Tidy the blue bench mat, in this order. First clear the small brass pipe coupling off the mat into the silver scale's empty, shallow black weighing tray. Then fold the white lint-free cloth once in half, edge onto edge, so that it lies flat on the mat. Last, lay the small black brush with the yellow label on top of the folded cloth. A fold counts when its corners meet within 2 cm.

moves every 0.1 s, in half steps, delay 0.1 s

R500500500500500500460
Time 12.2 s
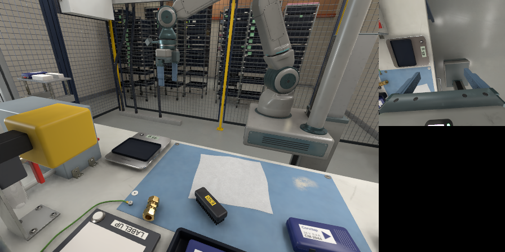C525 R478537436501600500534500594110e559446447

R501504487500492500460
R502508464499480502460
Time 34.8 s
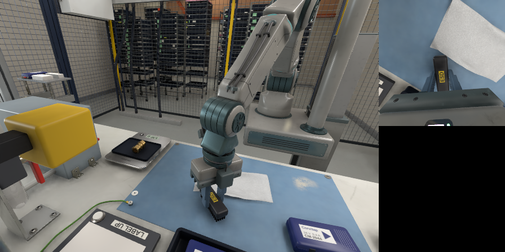C525 R516591332500600500592500540031e563477381

R500484496
R500468496
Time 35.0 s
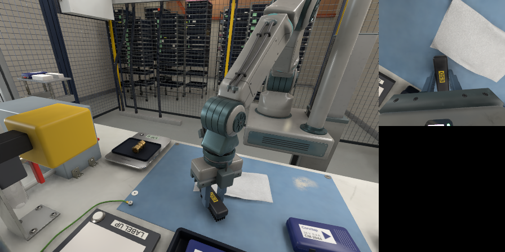C525 R516591331499600500592501540031e564476381

R499456497
R499466497
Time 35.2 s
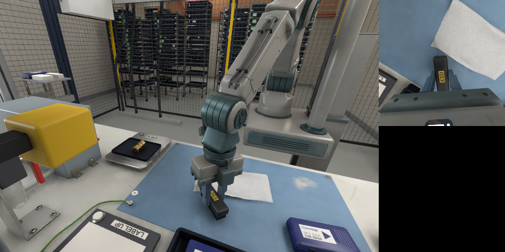C525 R516588331499600500592501540031e564475382

hold
R500498500
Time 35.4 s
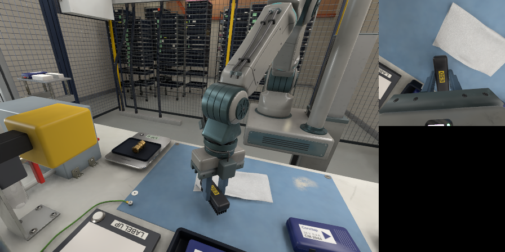C525 R516584331499600500592501540031e565473383

hold
hold
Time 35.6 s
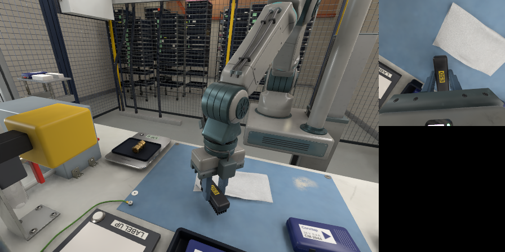C525 R516584330499600500592501540031e565473383

R500500500
R501502507501500498500
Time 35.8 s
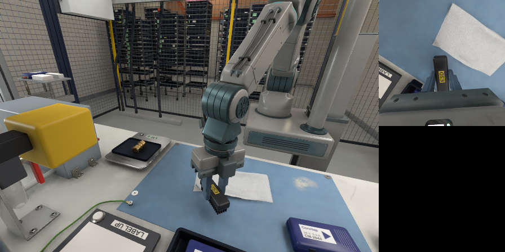C525 R516583330499600500592501540031e565473383

R501502523
R503506540
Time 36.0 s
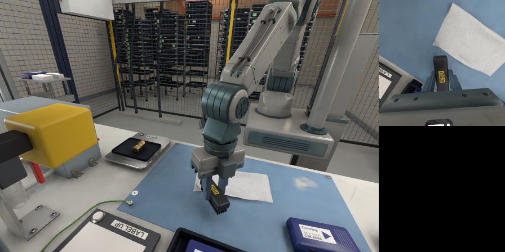C525 R516584331500600500592500540031e565473383

R507510554
R505518553
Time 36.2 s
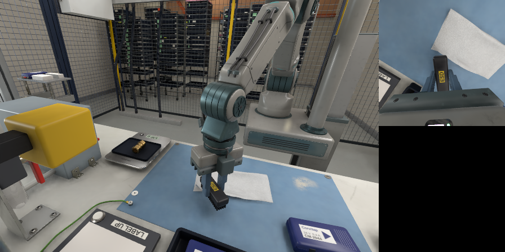C525 R516584335500600500592500540031e565471385

R498522540
R492524523
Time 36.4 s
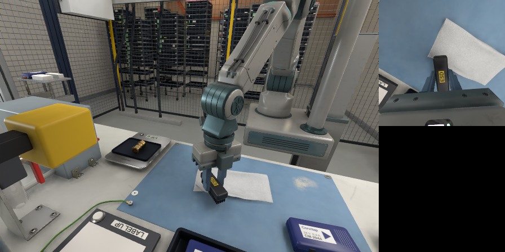C525 R517587342500600500592500540031e564469387

R485518506
R480510495
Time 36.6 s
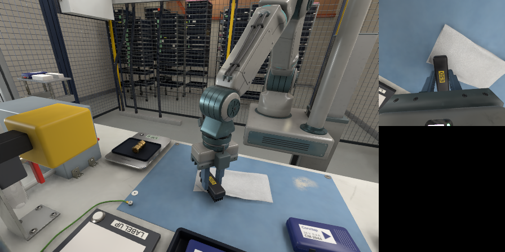C525 R516589343500600500592500540031e563470387

R472504489
R467502486
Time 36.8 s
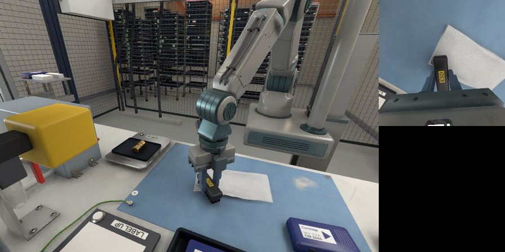C525 R514590343500600500592500540031e562471387

R466502483
R473500487
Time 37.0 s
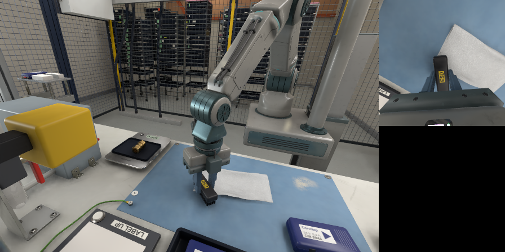C525 R511590342500600501592499540031e560474386

R487500495
R497490498
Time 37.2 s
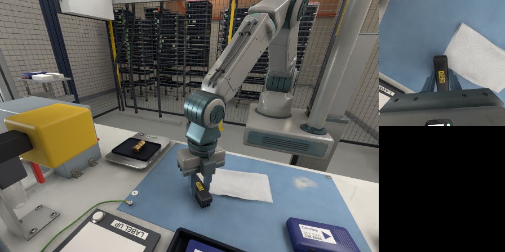C525 R507590340500600501592499540031e558476385

R503476499
R510468503500492500500
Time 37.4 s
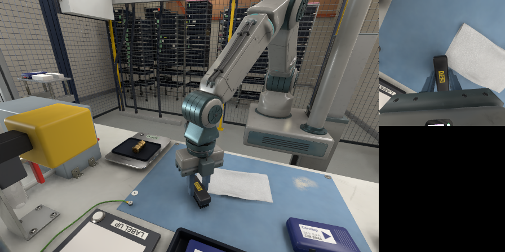C525 R507590340500600500592500540031e558476385

R519468511500476500500
R536476518500464500500
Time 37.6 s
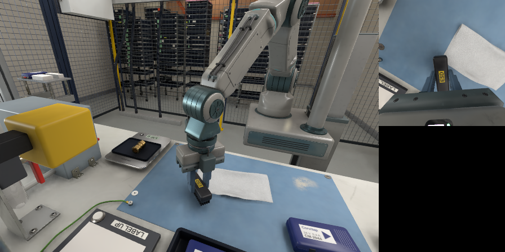C525 R508586340500600500591500542031e559473386

R552484527500462500500
R565492532500462500500
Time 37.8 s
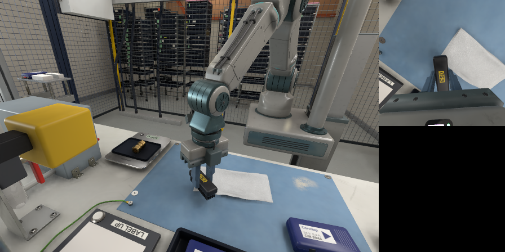C525 R511584341500600500585500553031e561470389

R570496535501460498500
R567500535501460498500
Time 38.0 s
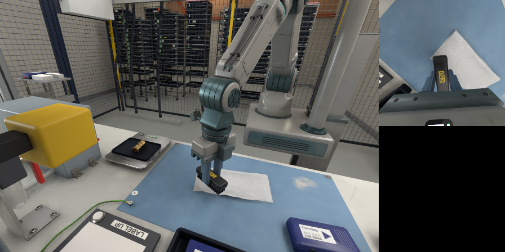C525 R518583345500600500576500565031e564465392

R562504532500460500500
R550510526500462500500
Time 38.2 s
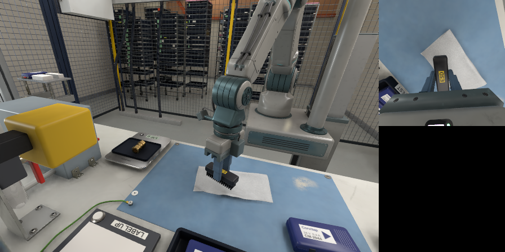C525 R525583348500600500566500575031e566462395

R536516518500462500500
R522516510501470498500
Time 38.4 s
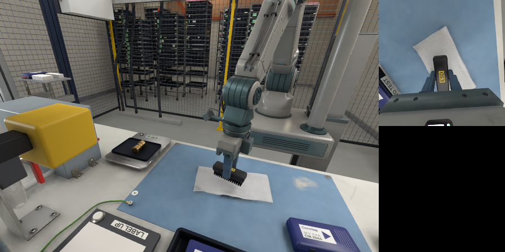C525 R532584352500600500551500586031e567459397

hold
R502502501500496500500
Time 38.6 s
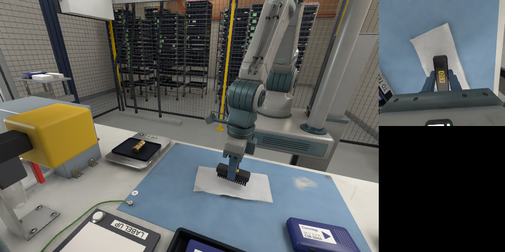C525 R533586352500600500543500590031e567459397

hold
hold
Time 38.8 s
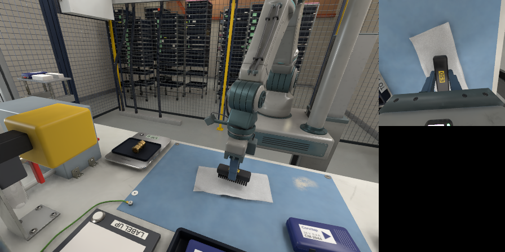C525 R534586352500600500542499591031e567459397

R499508502500488500500
R499518502499478502500
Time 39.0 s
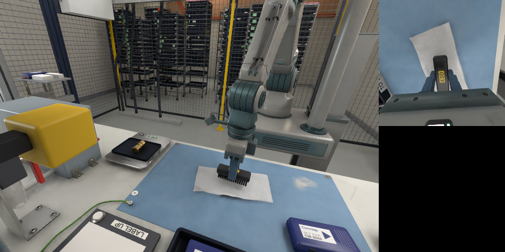C525 R534586353500600500542500591031e567459397

R499520502499482502500
R500516500500490500500
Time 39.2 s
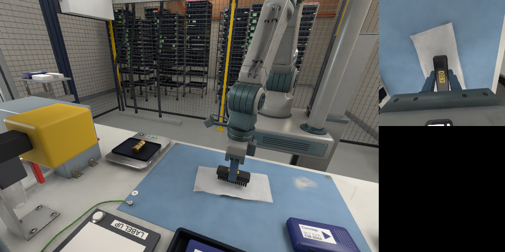C525 R533588353500600500534500594031e566460397

R502510501
R499506502
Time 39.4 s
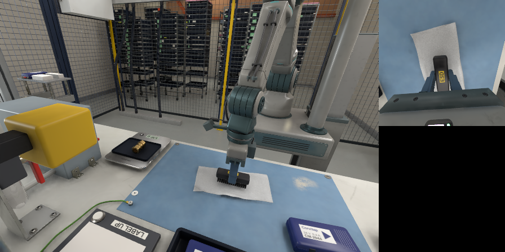C525 R534590353500600500531500595031e565461396

R499502502
hold
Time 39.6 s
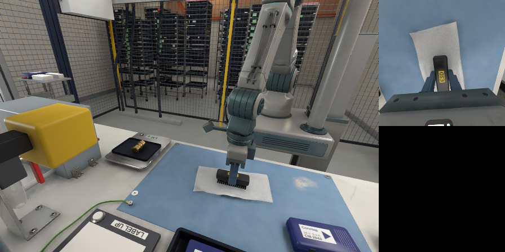C525 R533590353500600500530500595031e565461396

R500500500
hold
R500500500500500500521
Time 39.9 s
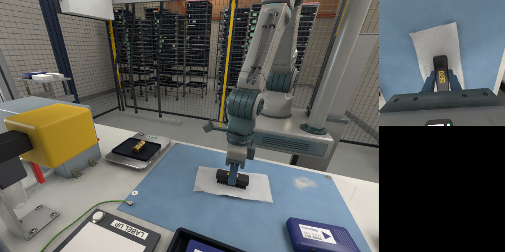C525 R533591353500600500530500595031e564461396

hold
hold
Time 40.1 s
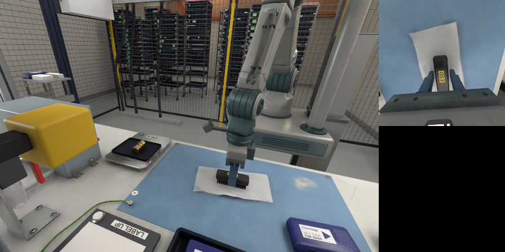C525 R533591353500600500530500595051e564461396

hold
R502496501
R502478501
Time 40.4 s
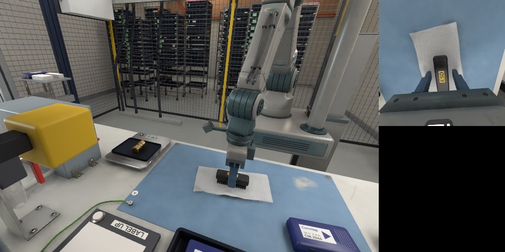C525 R533591353500600500530500595052e565461396

R502454501500500500540
R505428507500500500540
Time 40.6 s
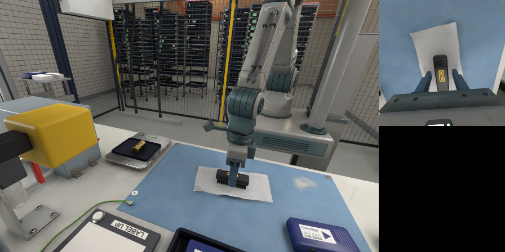C525 R534589353500600500530500595052e565460397

R509414517500500500540
R521414532500500500522
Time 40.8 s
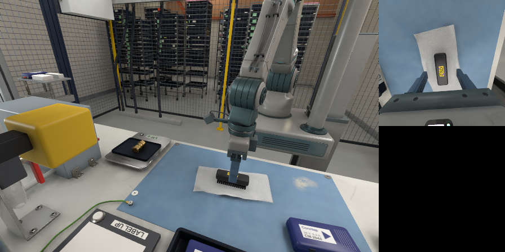C525 R534582353500600500530500595088e568457401

R531420547
R538428555
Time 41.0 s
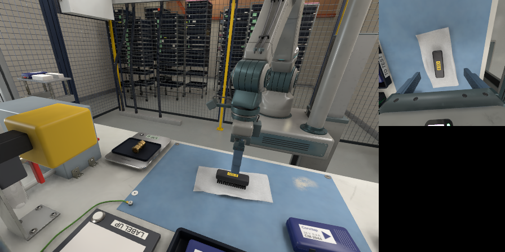C525 R536573356500600500530500595110e572451407

R539436558
R533452548
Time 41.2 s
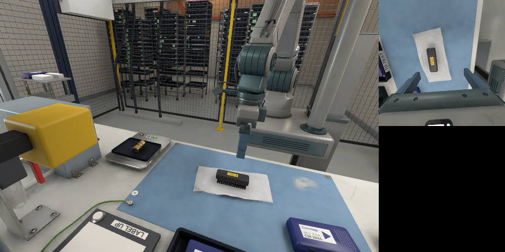C525 R540565362500600500530500595110e577446415

R523468533
R512484516
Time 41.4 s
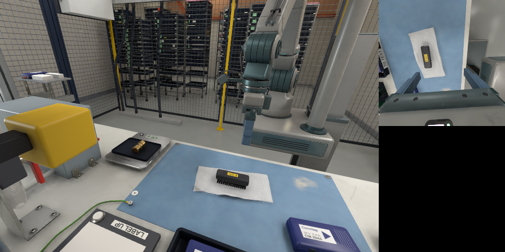C525 R544559367500600500530500595110e582442422

hold
hold
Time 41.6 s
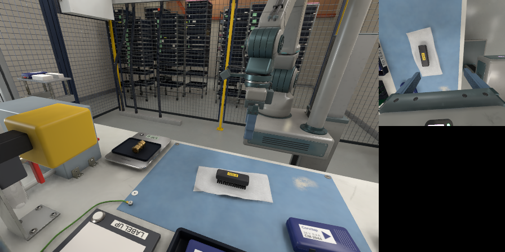C525 R545557369500600500530500595110e584441424

hold
hold
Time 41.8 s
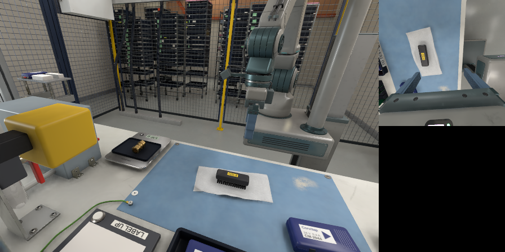C525 R545557369500600500530500595110e584441424

hold
hold
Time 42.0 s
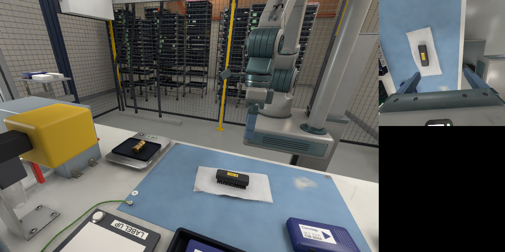C525 R545557369500600500530500595110e584441424

hold
hold
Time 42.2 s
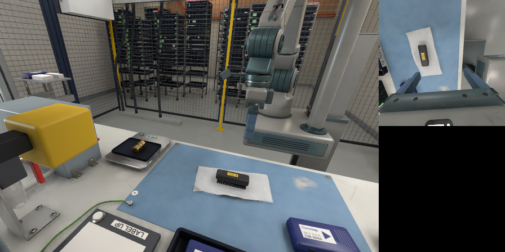C525 R545557369500600500530500595110e584441424

hold
hold
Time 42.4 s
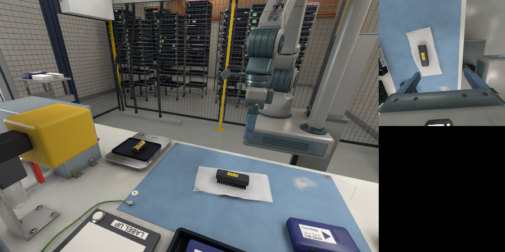C525 R545557369500600500530500595110e584441424

hold
hold
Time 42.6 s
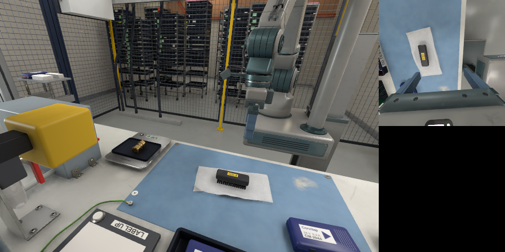C525 R545557369500600500530500595110e584441424

done
